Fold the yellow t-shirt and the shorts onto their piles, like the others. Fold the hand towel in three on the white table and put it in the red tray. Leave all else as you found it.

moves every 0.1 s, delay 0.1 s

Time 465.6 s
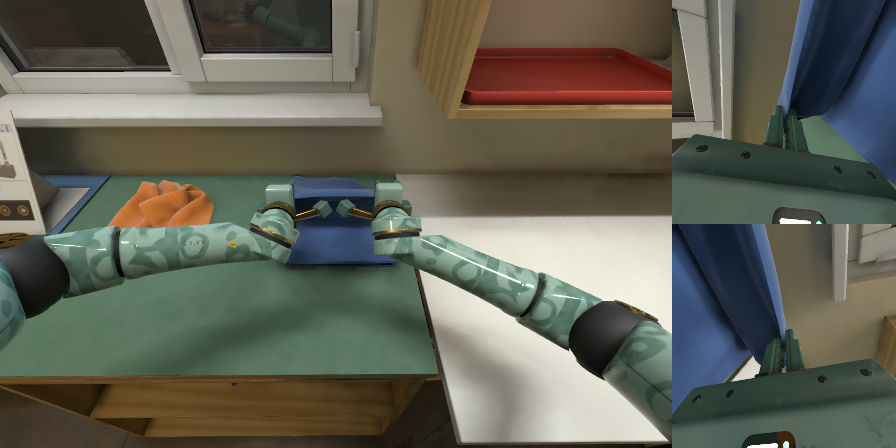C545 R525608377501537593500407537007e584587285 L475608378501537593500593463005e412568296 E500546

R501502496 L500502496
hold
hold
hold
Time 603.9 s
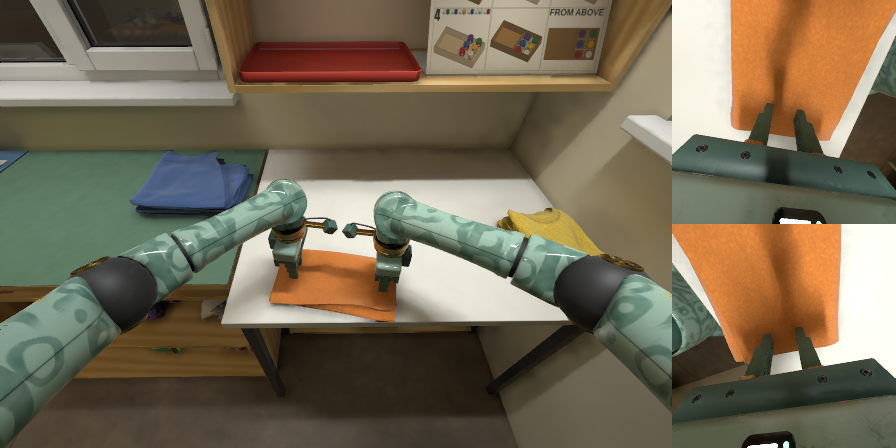C545 R527645343500600500515500599031e580576295 L477644353500600500484500401030e432578297 E500546

hold
hold
R501499499500500500497
R500499499500500500496 L500500500
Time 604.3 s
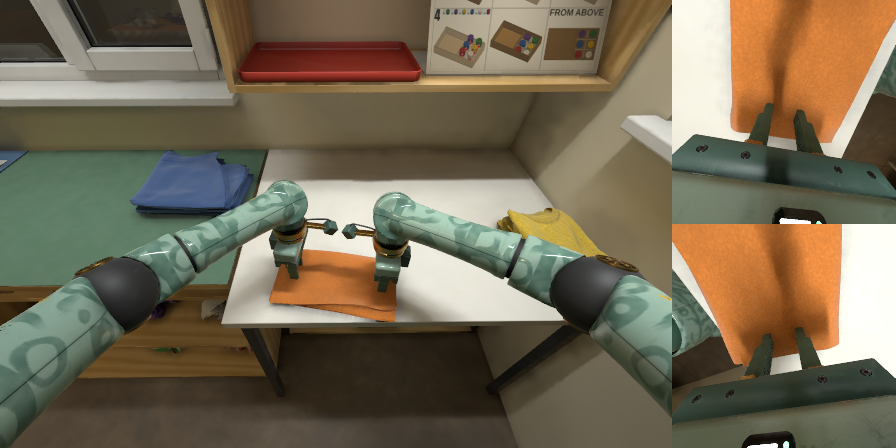C545 R527645344500600500516500599031e579577295 L477645353500600500484500401030e433579297 E500546

R500500500500500500508 L500501500
R500501500
L500501499
R500501499 L500502499
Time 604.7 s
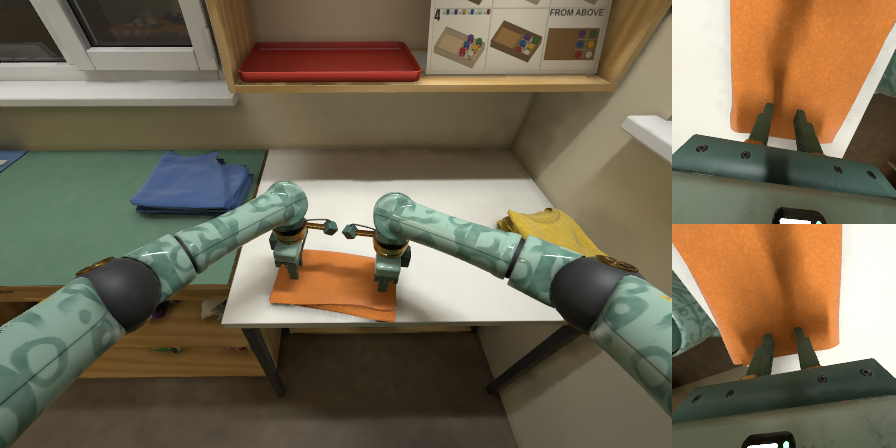C545 R527646344500600500516500599029e579577295 L477645353500600500484500401030e433579297 E500546

R500502499
L500501500
R500501500 L500502500
R500501500 L500501499
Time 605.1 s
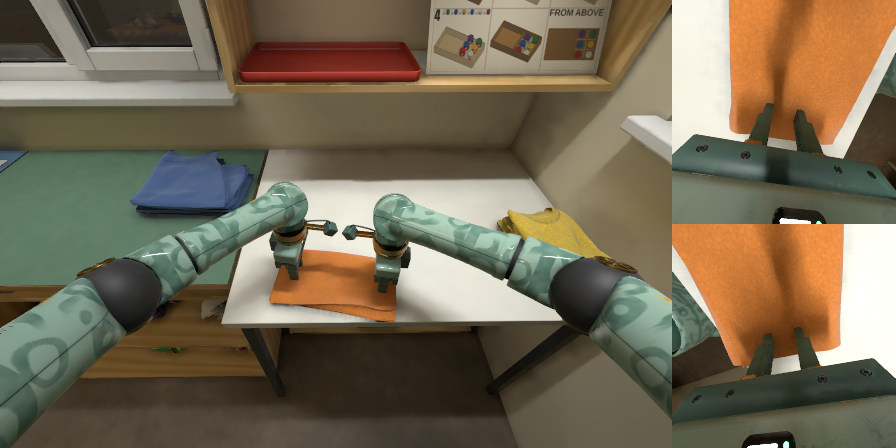C545 R527646344500600500516500599029e578577295 L477646354500600500484500401030e433579297 E500546

R500501499 L500501498
R500501498500499500500 L500501496500499500500
R500501496 L500501494
R500500495500499500500 L500501493500498500500
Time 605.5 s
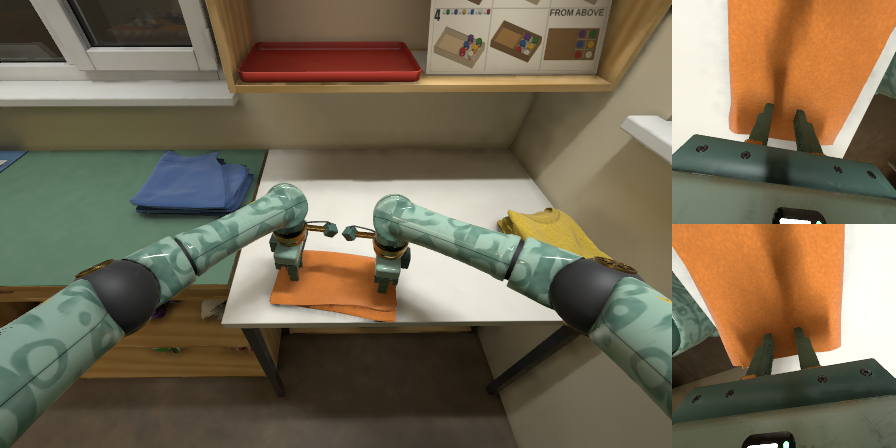C545 R527647343500600500515500599029e579577295 L477646353500600501485500401030e433579296 E500546

R500500494500498500500 L500501491
R500501493500498500500 L499501490499498500500
R501501493500498500500 L499501489499498500500
R501501493500498500500 L499501489500498500500
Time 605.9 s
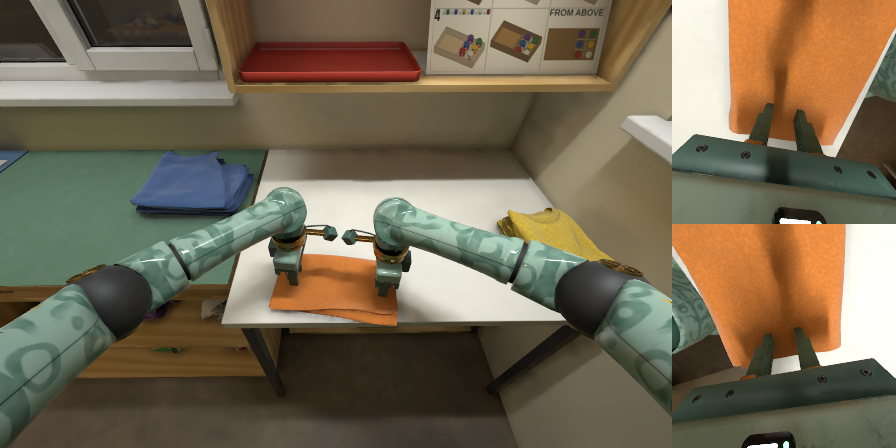C545 R527647341500600500513500599029e580578294 L477646349500600500488500401030e430581295 E500546

R500501493500498500500 L500502489500498500500
R500501493500498500500 L499502489500498500500
R501501493500498500500 L499501489499498500500
R501501493500498500500 L499501489499498500500
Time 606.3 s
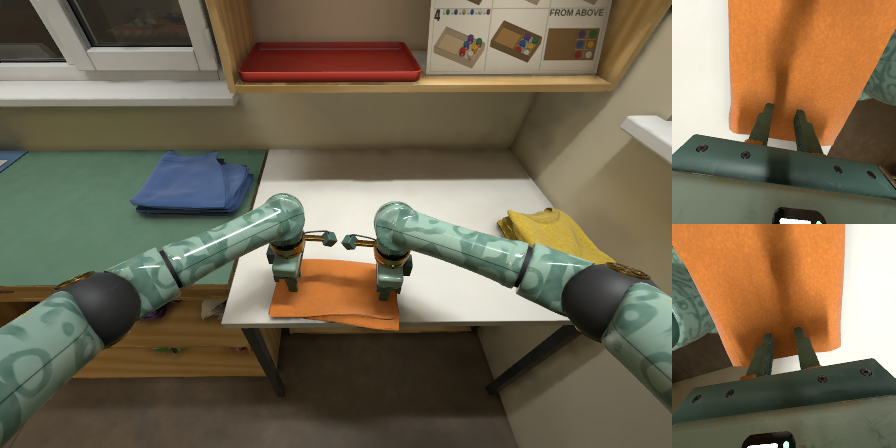C545 R527647338500600500510500600029e582578293 L477646345500600501491501400030e426582294 E500546

R500501493499498500500 L500502489499498500500
R500501493499498500500 L500502489500498500500
R500501493500497500500 L499501489500498500500
R500502493 L499501489499498500500
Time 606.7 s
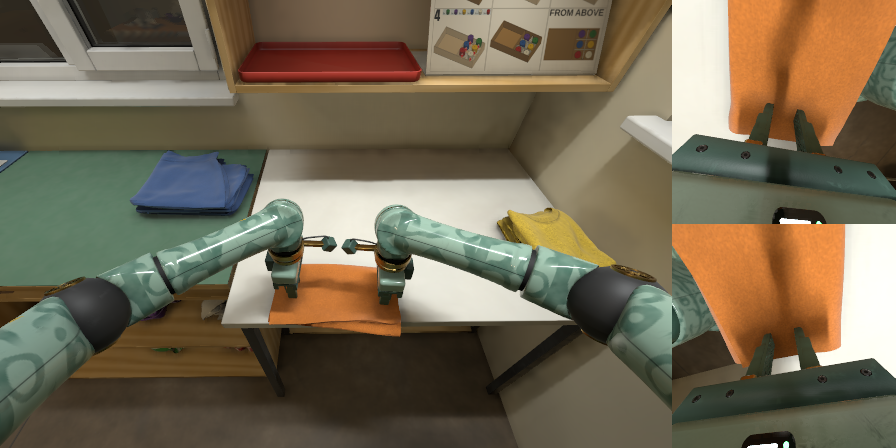C545 R527647336500600500506500600029e584579292 L477646341500600501494501400030e422583292 E500546

R500501492500498500500 L499501489499498500500
R500501492499498500500 L500502489500498500500
R500501493499498500500 L499502489500498501500
R500501493500498500500 L499501489499498501500
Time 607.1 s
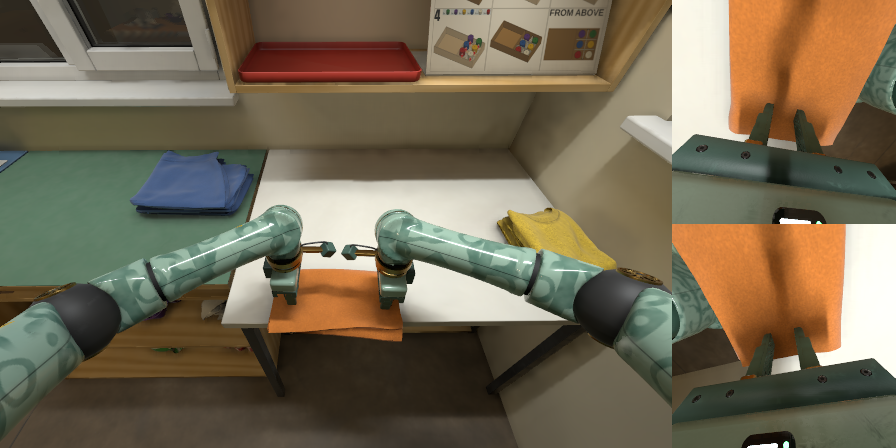C545 R527647333500600500504500600029e585579292 L477646337500600501497501400030e421584291 E500546

R500501494500498500500 L499501490499498500500
R500501494 L500502491
R500501495500499500500 L500502493500499500500
R501501497500499500500 L499501495
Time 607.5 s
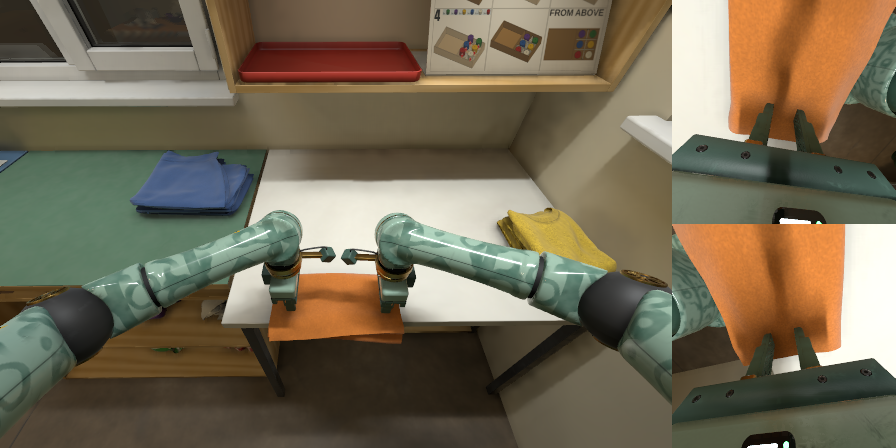C545 R527647331500600501501499600029e587579291 L477646333500600501499501400030e418585290 E500546

R501501498 L499501496499499500500
hold
hold
R500497498501500500500 L500497499501500500500
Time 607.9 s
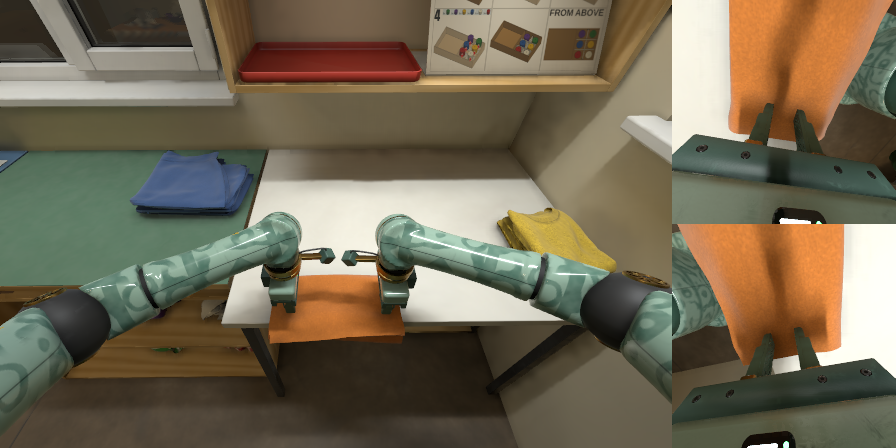C545 R527647331500600501501499600029e587579291 L476646333500600500500500400030e418585290 E500546

R500493497502500500503 L500493498503500500500
R500488497504500499503 L500488497505500501500
R500484496506500499500 L499484495506500501505
R501485494509500500500 L498485493509500500500
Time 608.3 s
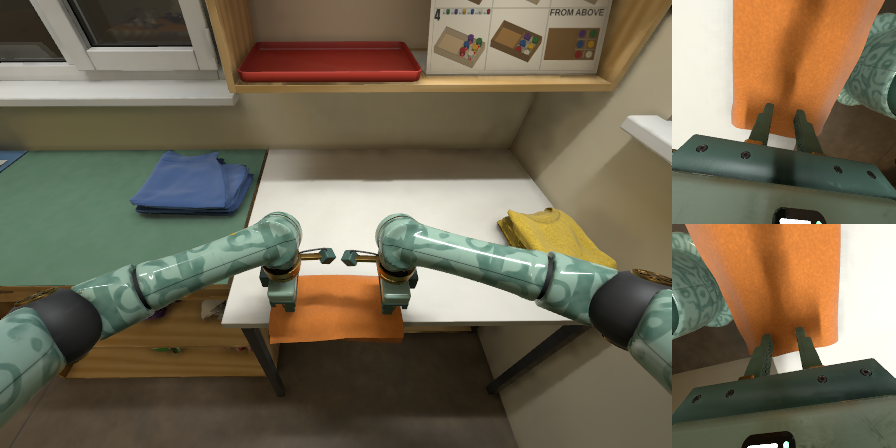C545 R527642329500600506501494600032e589577291 L476642331500600507500507400035e415584289 E500546

R501488490512499500507 L499488491512500500504
R501491487515500500500 L498492487515500500500
R501492485516500500504 L497493482516500501504
R501494482516500500500 L497494479516500501500
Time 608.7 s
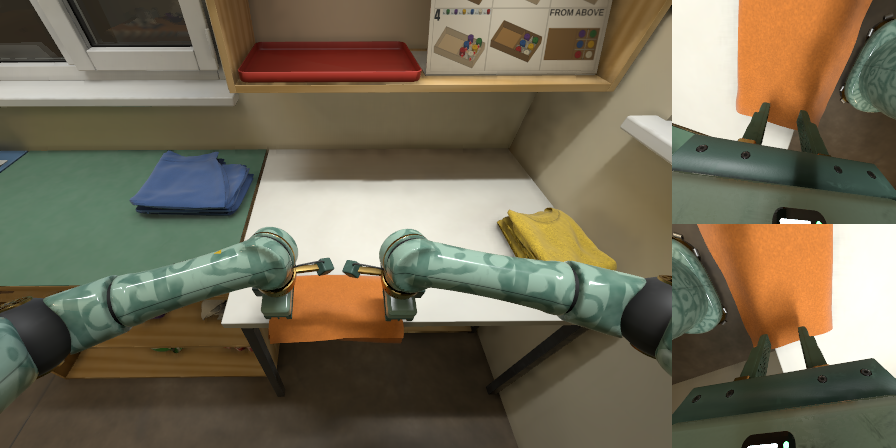C545 R527638324500596527500473596043e596578287 L475638326500596527500527404043e408585285 E500546

R501494481516500500504 L497495478516500500505
R501495481516500500500 L497496479516500500500
R501496481516500500506 L498496480516500500506
R500497483516500500500 L499497482516500500500
